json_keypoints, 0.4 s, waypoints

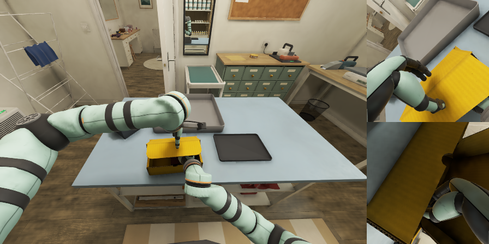R 476 -79 63, 67 -52 -53, 58 81 -5, 0, tips 12 35 104, 18 42 106, 3 41 105. L 463 -15 188, -16 -1 -99, -99 -2 16, 51, tips 12 -7 104, 18 -71 105, 3 -71 105. Base. Head -5 34. Camera 163 -8 554, 73 -7 -68, -9 -100 1
{"right": {"points": [395.5, -16.3, 125.7, 470.5, -86.7, 63.3, 482.1, -70.5, 62.2], "thumb": [12.3, 35.0, 103.8], "index": [18.1, 42.4, 105.5], "middle": [3.1, 40.7, 104.6]}, "left": {"points": [482.4, -13.9, 306.1, 428.3, -15.7, 193.3, 498.6, -14.3, 182.0], "thumb": [12.5, -7.1, 104.4], "index": [18.1, -70.6, 105.1], "middle": [3.2, -71.3, 104.8]}, "base": [0.0, 0.0, 0.000], "head": [-0.088, 0.588]}

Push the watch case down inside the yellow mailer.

{"right": {"points": [423.5, -18.3, 108.2, 498.8, -88.4, 45.6, 510.4, -72.1, 44.5], "thumb": [13.5, 38.3, 102.8], "index": [17.0, 39.3, 104.3], "middle": [3.2, 40.1, 104.4]}, "left": {"points": [482.3, -13.6, 306.2, 428.2, -15.4, 193.4, 498.4, -14.1, 182.1], "middle": [3.2, -70.8, 104.9]}, "base": [0.0, -0.1, 0.000], "head": [-0.087, 0.590]}
